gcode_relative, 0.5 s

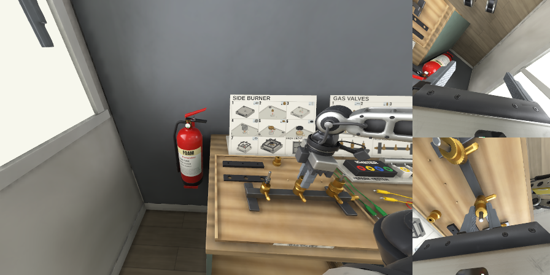R 254 -468 107, 0 0 -100, -74 67 0, 24. L 455 101 476, 0 0 -100, 0 100 0, 110. Base. Head -29 32. Camera 119 -43 464, 75 -41 -52, -48 -88 0

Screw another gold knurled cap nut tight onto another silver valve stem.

T1 G91 G1 X0.0 Y0.0 Z0.0 A0.0 B0.0 C-15.5 S38.5
